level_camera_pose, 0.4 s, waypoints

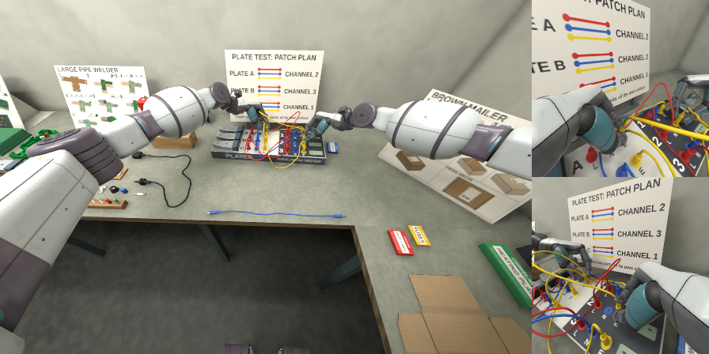R 175 493 627, -61 79 -9, -15 -1 99, 0, tips 22 43 153, 24 70 155, 9 56 79. L -3 492 696, 55 79 -28, -43 -3 -90, 0, tips 21 -45 152, 24 -72 154, 9 -56 78. Base. Camera 1352, 0 78 63, 100 0 0
R544623407439579491485499599000t500500500i500500500m500500500 L499623424555579472457497410000t500500500i500500500m500500500 B500500500

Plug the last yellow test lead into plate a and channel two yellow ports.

R544624407439579491485499599000t503516495i503485495 Lt502486496i502513495
